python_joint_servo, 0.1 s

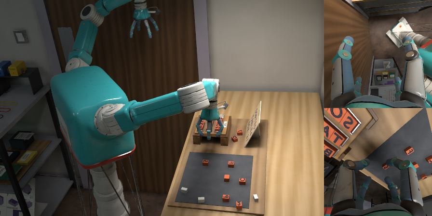R joints 105 68 -107 107 -70 75 -2, 425 -291 122, -12 -7 -99, -58 -80 13, 51, tips 0 -32 123, 32 0 123, 0 32 123, -32 0 123. L joints 126 72 -88 85 -56 111 -47, 420 301 419, 0 0 -100, 0 -100 0, 126, tips 0 73 123, 73 0 123, 0 -73 123, -73 0 123. Torso joints 444. Base. Camera -295 -1533 1092, 33 80 -50, 89 -44 -11
right.servo_j([1.840, 1.180, -1.866, 1.869, -1.217, 1.313, -0.039])
right.gripper.move(0.051)
right.move_thumb(0.000, -0.032, 0.123)
right.move_index(0.032, 0.000, 0.123)
right.move_middle(0.000, 0.032, 0.123)
right.move_ring(-0.032, 0.000, 0.123)
left.servo_j([2.205, 1.254, -1.531, 1.479, -0.970, 1.935, -0.816])
left.gripper.move(0.126)
left.move_thumb(0.000, 0.073, 0.123)
left.move_index(0.073, 0.000, 0.123)
left.move_middle(0.000, -0.073, 0.123)
left.move_ring(-0.073, 0.000, 0.123)
torso.move(0.444)
base.move(0.000, 0.000, 0.000)

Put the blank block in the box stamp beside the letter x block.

right.servo_j([1.820, 1.374, -1.960, 1.932, -1.256, 1.230, 0.144])
right.move_middle(0.000, 0.031, 0.123)
right.move_ring(-0.031, 0.000, 0.123)
left.servo_j([2.207, 1.253, -1.530, 1.475, -0.970, 1.938, -0.818])
torso.move(0.443)
